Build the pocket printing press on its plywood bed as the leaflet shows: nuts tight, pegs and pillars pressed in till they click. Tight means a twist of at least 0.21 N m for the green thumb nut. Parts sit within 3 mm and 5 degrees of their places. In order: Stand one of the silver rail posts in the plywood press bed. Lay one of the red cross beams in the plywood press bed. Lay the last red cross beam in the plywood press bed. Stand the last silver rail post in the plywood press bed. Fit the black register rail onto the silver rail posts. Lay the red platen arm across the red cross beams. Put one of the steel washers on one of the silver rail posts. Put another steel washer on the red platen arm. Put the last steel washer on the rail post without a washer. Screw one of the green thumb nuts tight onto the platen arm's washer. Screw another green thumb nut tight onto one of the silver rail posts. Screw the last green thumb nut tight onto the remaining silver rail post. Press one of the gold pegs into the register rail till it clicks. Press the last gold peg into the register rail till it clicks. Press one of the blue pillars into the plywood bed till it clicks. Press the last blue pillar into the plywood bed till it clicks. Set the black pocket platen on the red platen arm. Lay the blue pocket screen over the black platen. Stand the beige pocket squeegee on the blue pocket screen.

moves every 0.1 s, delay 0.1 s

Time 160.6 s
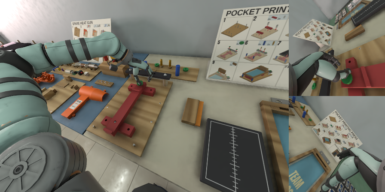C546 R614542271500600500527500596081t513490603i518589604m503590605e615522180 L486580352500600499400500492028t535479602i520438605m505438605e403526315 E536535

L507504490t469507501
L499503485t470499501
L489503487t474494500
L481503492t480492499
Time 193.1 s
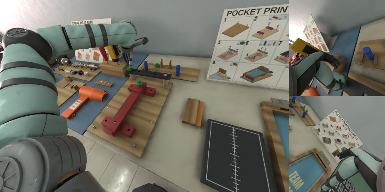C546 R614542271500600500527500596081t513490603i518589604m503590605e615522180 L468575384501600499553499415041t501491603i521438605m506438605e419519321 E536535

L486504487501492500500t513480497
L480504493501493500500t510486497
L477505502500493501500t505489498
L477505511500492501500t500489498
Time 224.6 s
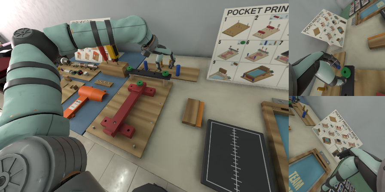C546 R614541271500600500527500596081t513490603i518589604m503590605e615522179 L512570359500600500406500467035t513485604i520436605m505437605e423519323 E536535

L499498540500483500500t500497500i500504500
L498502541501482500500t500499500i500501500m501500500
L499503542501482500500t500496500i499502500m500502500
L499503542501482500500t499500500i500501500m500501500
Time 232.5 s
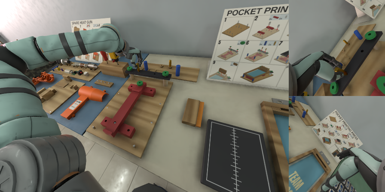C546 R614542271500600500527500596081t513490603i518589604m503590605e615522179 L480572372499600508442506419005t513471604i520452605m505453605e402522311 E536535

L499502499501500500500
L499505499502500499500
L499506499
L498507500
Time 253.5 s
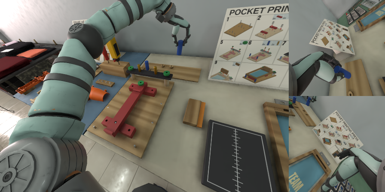C546 R614542271500600500527500596081t513490603i518589604m503590605e614522179 L531554375500600500400500492014t513474604i520448605m505448605e453523329 E536535

B501501559
B501501564
B501502564
B500502558
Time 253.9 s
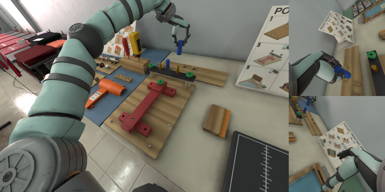C546 R614541271500600500527500596081t513490603i518589604m503590605e615522178 L531554375500600500400500492014t513474604i520448605m505448605e453523329 E536535

B500501548
B500500534
B500500516
hold
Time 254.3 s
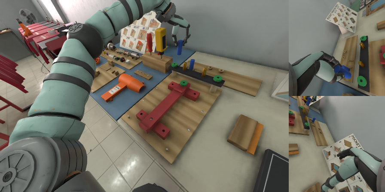C546 R614541271500600500527500596081t513490603i518589604m503590605e615522178 L531554375500600500400500492014t513474604i520448605m505448605e454523328 E536535

hold
hold
Lt502480492
hold
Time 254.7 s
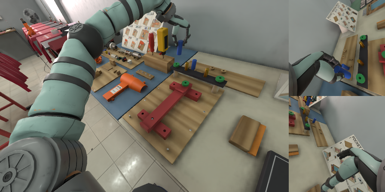C546 R614542271500600500527500596081t513490603i518589604m503590605e614522178 L531554375500600500400500492014t513474604i520448605m505448605e453523329 E536535

hold
hold
L490501489500502500500
L480504479500503500500
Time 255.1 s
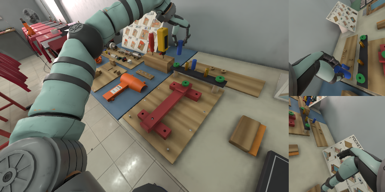C546 R614541271500600500527500596081t513490603i518589604m503590605e614522178 L531554375500600500400500492014t513474604i520448605m505448605e453523329 E536535

L470506470500504499500
L464507464499506499500
L462507461498507500500
L462508460498507500500e456498486
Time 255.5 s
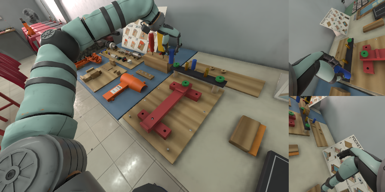C546 R614541271500600500527500596081t513490603i518589604m503590605e615522178 L518558361501600500400501499014t513474604i520448605m505448605e434523327 E536535

L462509460499506500500e457499483
L462509460499506500500e460503482
L462509461498507500500e462502479
L462508461498507500500
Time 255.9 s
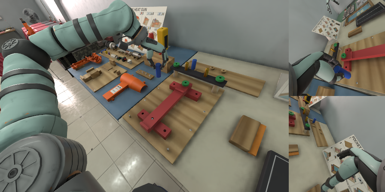C546 R614541271500600500527500596081t513490603i518589604m503590605e615522178 L504561347501600501400501507014t513474604i520448605m505448605e414523320 E536535

L462508460498507500500
L462508460498507501500t501480493i498513495
L463508461499506501500
L463509461499506500500
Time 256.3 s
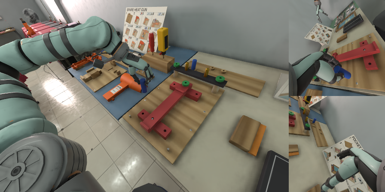C546 R614541271500600500527500596081t513490603i518589604m503590605e615522179 L487566330502600499401502517014t513474604i520448605m505448605e397524307 E536535

L465512463498506500500
L470515468498506500500
L480518478
L490520489499502501500
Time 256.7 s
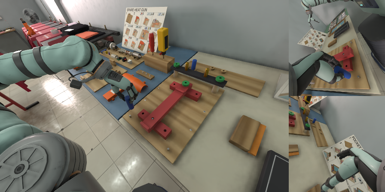C546 R614541271500600500527500596081t513490603i518589604m503590605e615522179 L472573314502600499403503525014t512475604i520448605m505448605e385524291 E536535

L496514496e500504502
L499506498
L500501499
L499500499
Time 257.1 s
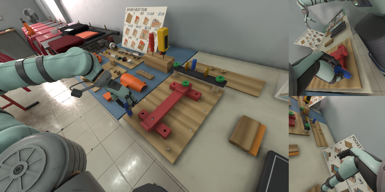C546 R614541271500600500527500596081t513490603i518589604m503590605e615522179 L470578312501600498404502527014t512475604i520448605m505448605e384525288 E536535

hold
hold
L500498499
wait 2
L499499498
L498499497499500499500
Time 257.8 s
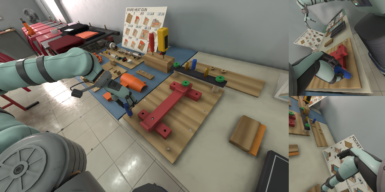C546 R614541271500600500527500596081t513490603i518589604m503590605e615522179 L470578312501600498404502527014t512475604i520448605m505448605e384525288 E536535

hold
L498499498
L498499498499500500500t503479492
hold
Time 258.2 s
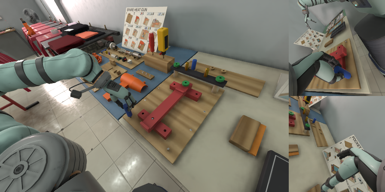C546 R614541271500600500527500596081t513490603i518589604m503590605e615522179 L469579312502600497404503526014t512475604i520448605m505448605e383525287 E536535

hold
L500499499
L500500499
L499502499
L499502499
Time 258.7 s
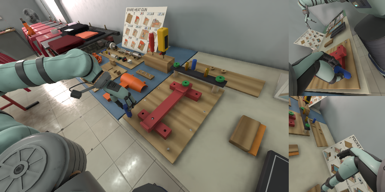C546 R614541271500600500527500596081t513490603i518589604m503590605e615522179 L469579312502600496404503526014t512474604i520448605m505448605e383525287 E536535

L499502499
L500501499
L500500499
hold
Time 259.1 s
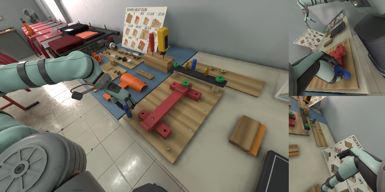C546 R614541271500600500527500596081t513490603i518589604m503590605e615522179 L469580312502600496404503527014t512474604i520448605m505448605e384525288 E536535

Lt504480493i498513495m500508497
hold
hold
L499501499
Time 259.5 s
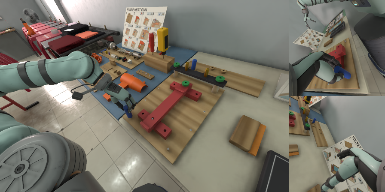C546 R614541271500600500527500596081t513490603i518589604m503590605e615522179 L469581312502600496404503526014t512475604i520448605m505448605e384525288 E536535

L499504499
L500504499
L500504499
L500504499
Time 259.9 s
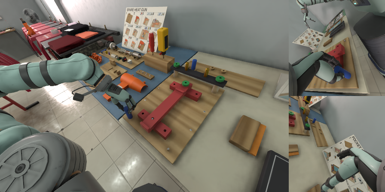C546 R614541271500600500527500596081t513490603i518589604m503590605e615522179 L469582312502600496404503527014t513475604i521448605m505448605e384525288 E536535

L500503499
L499505499
L499507499
L499507500
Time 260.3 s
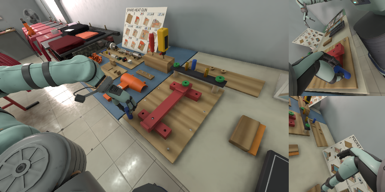C546 R614541271500600500527500596081t513490603i518589604m503590605e615522179 L469584312502600496404503526013t513475604i521449605m505448605e384525289 E536535

L499507499t503479492i498510497m500509496
hold
hold
L499501499
L499497499
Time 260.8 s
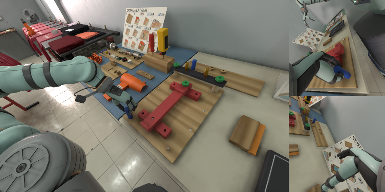C546 R614542271500600500527500596081t513490603i518589604m503590605e615522180 L469584312502600496404503526013t512475604i521449605m505448604e384525289 E536535

L500496499
L500496499
L500496498
L500496498
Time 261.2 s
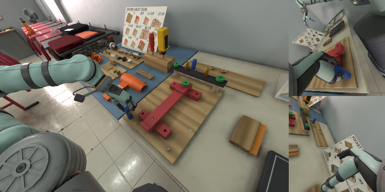C546 R614541271500600500527500596081t513490603i518589604m503590605e615522179 L469583312502600496404503526014t513475604i521448605m505448604e384525288 E536535

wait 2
L500498498
L500499498t502484495i498508497m500507497
Lt501494499i499503499m500502499
L500499499t500501500i500499500m500499500
Lt500501500i500499500m500499500
Lt500501500i500498500m500498500
Lt500502500i500498500m500497500
Lt500505500i500493500m500494500
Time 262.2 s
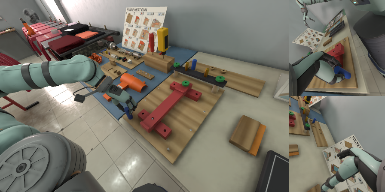C546 R614541271500600500527500596081t513490603i518589604m503590605e615522179 L469583312502600496404503526018t512477604i521446605m505446605e384525288 E536535

Lt501507500i500492500m500493500
Lt501505500
Lm501497500
L499497499i499499500
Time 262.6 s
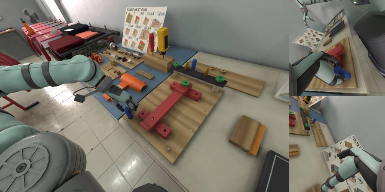C546 R614541271500600500527500596081t513490603i518589604m503590605e615522179 L469583312502600496404503526031t513483604i521439605m505439605e384525288 E536535

L499487499
L501476500
L509471506500496500500
L518471514500492500500
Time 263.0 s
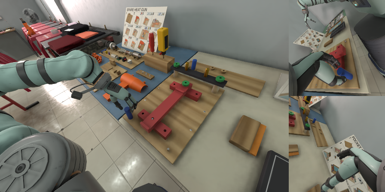C546 R614541271500600500527500596081t513490603i518589604m503590605e615522179 L469580312502600496404503527033t513484604i520438605m506438605e384525287 E536535

L528479523500489500500t500494500i500503500m500502500
L536487530500486500500t500499501i500501500m500501501
L539490532500484500500t500492499i500505499m500503499
L539490532501483500500t500501500i500499500m500499500
